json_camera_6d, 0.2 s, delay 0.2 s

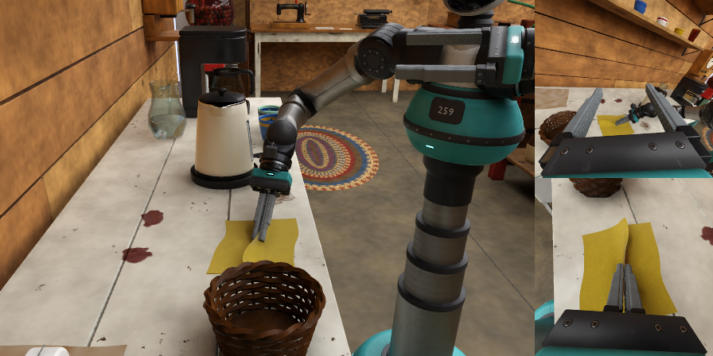R -17 116 962, -21 92 -34, -96 -12 26, 2. L 198 -171 657, -91 -10 40, 36 -68 64, 80. Camera 507, 0 -92 -40
{"right": {"position": [-0.017, 0.116, 0.962], "rotation": [-0.194, -0.378, -0.905, -0.958, -0.125, 0.257], "gripper": 0.002}, "left": {"position": [0.198, -0.171, 0.657], "rotation": [-0.206, -0.726, -0.656, 0.357, -0.680, 0.641], "gripper": 0.080}}

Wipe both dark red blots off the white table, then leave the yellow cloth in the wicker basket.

{"right": {"position": [-0.073, 0.119, 0.946], "rotation": [-0.292, -0.439, -0.849, -0.891, -0.198, 0.409], "gripper": 0.006}, "left": {"position": [0.198, -0.171, 0.657], "rotation": [-0.206, -0.726, -0.656, 0.357, -0.680, 0.641], "gripper": 0.080}}
